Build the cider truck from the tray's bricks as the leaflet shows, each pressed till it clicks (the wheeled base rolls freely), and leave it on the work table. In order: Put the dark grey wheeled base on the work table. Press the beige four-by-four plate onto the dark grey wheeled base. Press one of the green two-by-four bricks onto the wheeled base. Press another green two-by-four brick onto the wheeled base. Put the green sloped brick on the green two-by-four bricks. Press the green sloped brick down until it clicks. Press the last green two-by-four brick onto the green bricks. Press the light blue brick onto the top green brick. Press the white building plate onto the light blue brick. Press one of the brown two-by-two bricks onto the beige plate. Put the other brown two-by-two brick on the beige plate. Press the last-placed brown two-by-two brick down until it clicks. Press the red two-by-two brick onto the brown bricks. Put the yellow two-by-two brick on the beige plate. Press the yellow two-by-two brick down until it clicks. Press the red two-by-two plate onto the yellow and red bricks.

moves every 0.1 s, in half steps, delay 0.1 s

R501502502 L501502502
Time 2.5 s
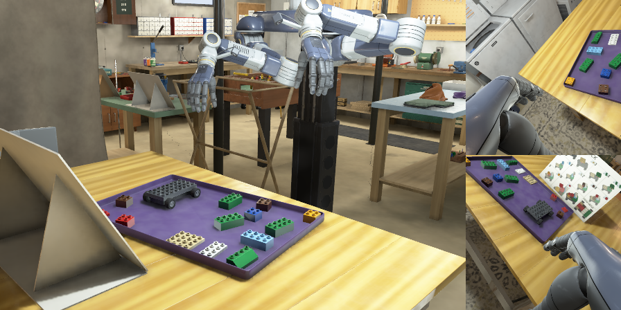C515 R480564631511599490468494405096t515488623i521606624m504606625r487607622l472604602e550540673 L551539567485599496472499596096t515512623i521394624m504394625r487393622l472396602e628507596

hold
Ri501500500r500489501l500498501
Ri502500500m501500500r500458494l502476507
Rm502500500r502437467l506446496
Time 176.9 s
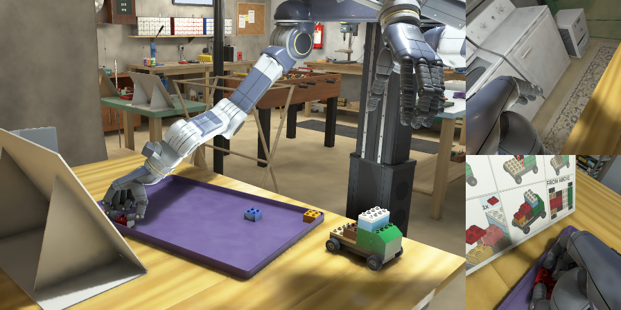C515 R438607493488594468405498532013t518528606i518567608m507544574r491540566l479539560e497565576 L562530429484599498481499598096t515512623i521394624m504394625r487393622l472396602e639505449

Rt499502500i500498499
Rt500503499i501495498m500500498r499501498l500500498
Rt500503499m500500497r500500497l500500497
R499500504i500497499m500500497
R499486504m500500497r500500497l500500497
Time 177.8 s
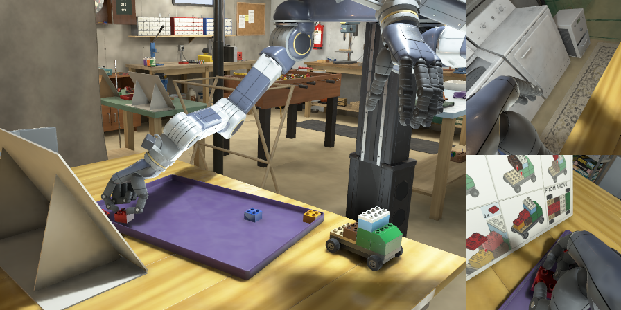C515 R439601493488594468405498531010t518529606i518565607m507544568r490540560l479540555e496565577 L562530429484599498481499598096t515512623i521394624m504394625r487393622l472396602e639505449

R562488491500486500500t500502499
R576494488500482500500t500503499i501497499
R580494487500480500500
R582492487499480498500e510510505
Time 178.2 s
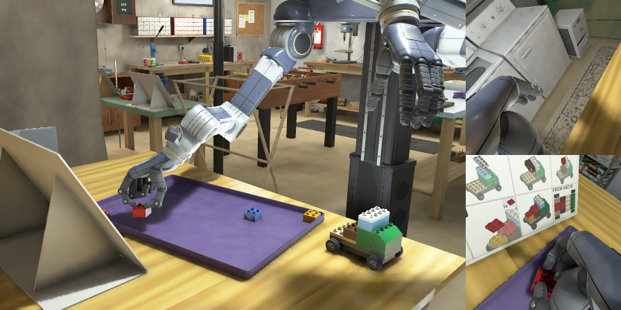C515 R454599490492594467402498519010t518529606i518565608m507544567r490541559l478540554e500569579 L562530429484599498481499598096t515512623i521394624m504394625r487393622l472396602e639505449

R584492488501480497500e509508503
R582492487500480500500i500496499e510508499
R584494486500480500500i500497499e511508496
R584494486500480500500e511506494
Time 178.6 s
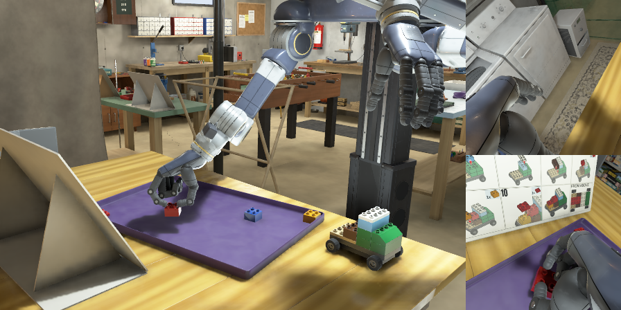C515 R472596487497594466400498504010t518529606i518565608m507544567r490541559l478540554e503572580 L562530429484599498481499598096t515512623i521394624m504394625r487393622l472396602e639505449

R584492486500480500500
R582492487499480498500
R582492488499480498500
R584494488500480500500
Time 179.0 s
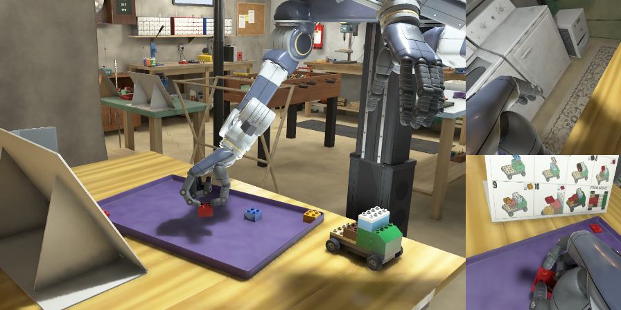C515 R491594483502594466401499489010t518529606i518565608m507544567r490541559l478540554e507573578 L562530429484599498481499598096t515512623i521394624m504394625r487393622l472396602e639505449

R584494486500480500500
R582492487500480500500
R582492487500480500500e503490476
R584492486499478498500e502488472
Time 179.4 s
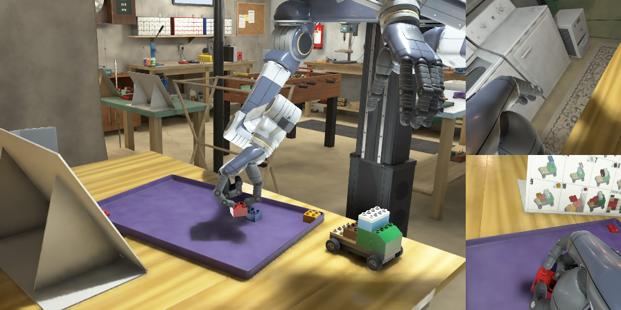C515 R509593480507594467403498474010t518529606i518565608m507544567r490541559l478540554e509573574 L562530429484599498481499598096t515512623i521394624m504394625r487393622l472396602e639505449

R584492486499480498500
R582492487500480500500
R582492487500480500500
R584492486500480500500
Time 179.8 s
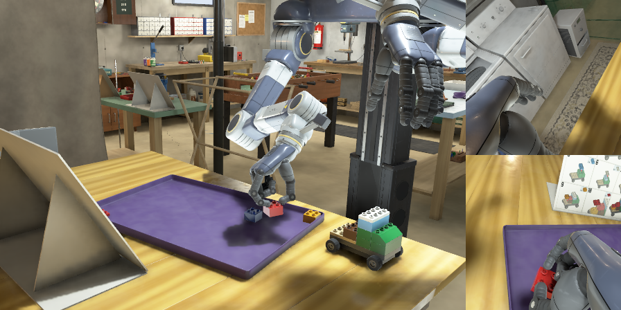C515 R528590476512594469409498459010t518529606i518565608m507544567r490541559l478540554e512572568 L562530429484599498481499598096t515512623i521394624m504394625r487393622l472396602e639505448

R584492486499480498500
R582492487499480498500e513482462
R582492487500480500500e514478460
R582492487500480500500e519480460
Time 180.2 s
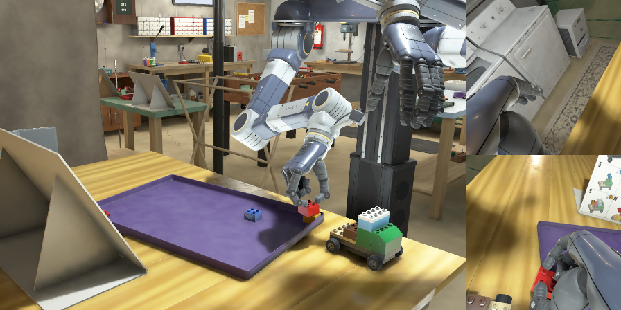C515 R547589472517594471416499446010t518529606i518565608m507544567r490541559l478540554e516568560 L562530429484599498481499598096t515512623i521394624m504394625r487393622l472396602e639505448

R578494488500480500500e522482464
R568498491498482501500e520484471
R554506493499486498500
R532516496499492498500
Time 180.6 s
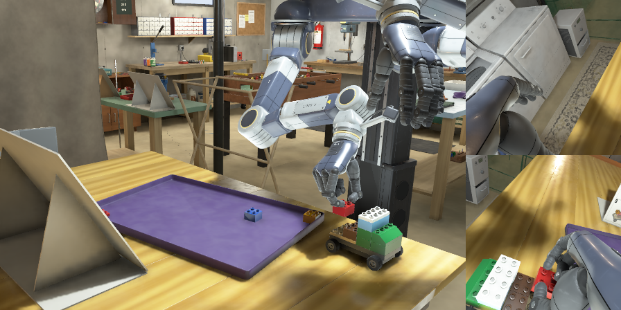C515 R563588469521594474425498434010t518529606i518565608m507544567r490541559l478540554e520566554 L562530429484599498481499598096t515512623i521394624m504394625r487393622l472396602e639505448

R513518500
hold
R501504504
hold
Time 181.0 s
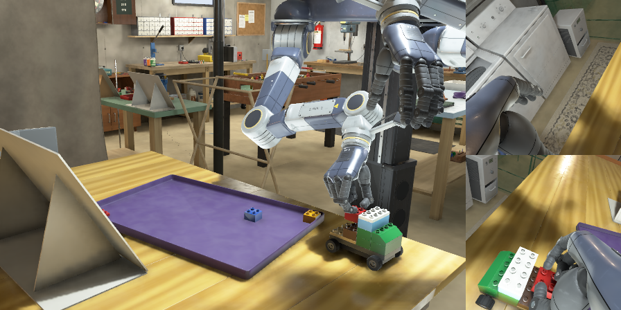C515 R566590469522594474426499433010t518529606i518565608m507544567r490541559l478540554e521566554 L562530429484599498481499598096t515512623i521394624m504394625r487393622l472396602e639505448

hold
R504504501499500504500
R510504497498502507500
R510504497498502507500
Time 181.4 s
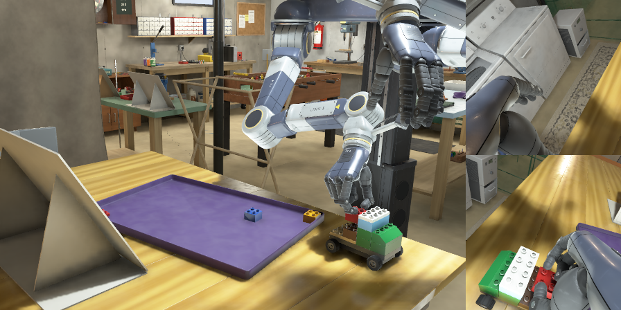C515 R567591468520594473426497433010t518529606i518565608m507544567r490541559l478540554e522566553 L562530429484599498481499598096t515512623i521394624m504394625r487393622l472396602e639505448

R508504498497500505500
R506506498499500503500
R504506501
R503506501
